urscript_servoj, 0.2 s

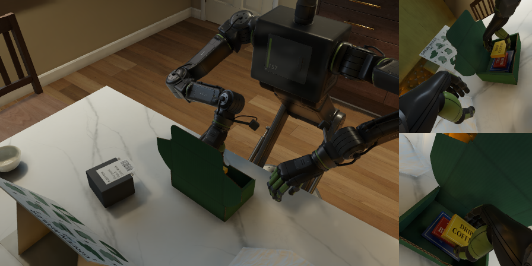R joints 60 19 -68 106 28 -98 71, 494 -17 839, 1 -1 -100, 100 -3 1, 54, tips 16 11 124, 21 80 126, 4 80 125, -12 80 122, -28 90 109. L joints 118 63 -127 104 115 -33 -21, 506 238 919, 9 -10 -99, -66 74 -13, 31, tips 15 -24 125, 21 -70 125, 4 -69 125, -12 -71 121, -27 -73 109. Torso joints 345. Base. Camera 1212 498 1713, -61 -48 -64, -62 78 1
servoj([1.0516, 0.3229, -1.1954, 1.8472, 0.4840, -1.7046, 1.2449]) # right
rq_move(112) # right
set_thumb([0.016, 0.011, 0.124]) # right
set_index([0.021, 0.080, 0.126]) # right
set_middle([0.004, 0.080, 0.125]) # right
set_ring([-0.012, 0.080, 0.122]) # right
set_little([-0.028, 0.090, 0.109]) # right
servoj([2.0576, 1.0954, -2.2079, 1.8158, 1.9985, -0.5800, -0.3704]) # left
rq_move(174) # left
set_thumb([0.015, -0.024, 0.125]) # left
set_index([0.021, -0.070, 0.125]) # left
set_middle([0.004, -0.069, 0.125]) # left
set_ring([-0.012, -0.071, 0.121]) # left
set_little([-0.027, -0.073, 0.109]) # left
set_torso([0.345])
set_base([0.000, 0.000, 0.0000])

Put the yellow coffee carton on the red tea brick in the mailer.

servoj([1.0146, 0.2765, -1.2317, 1.7576, 0.4229, -1.6329, 1.2528]) # right
rq_move(151) # right
set_thumb([0.015, 0.018, 0.124]) # right
set_index([0.021, 0.075, 0.125]) # right
set_middle([0.004, 0.078, 0.125]) # right
set_ring([-0.012, 0.080, 0.121]) # right
set_little([-0.027, 0.090, 0.109]) # right
servoj([2.0587, 1.0946, -2.2085, 1.8170, 1.9973, -0.5793, -0.3683]) # left
rq_move(173) # left
set_index([0.021, -0.069, 0.125]) # left
set_middle([0.004, -0.070, 0.125]) # left
set_ring([-0.013, -0.071, 0.121]) # left
set_little([-0.027, -0.072, 0.109]) # left
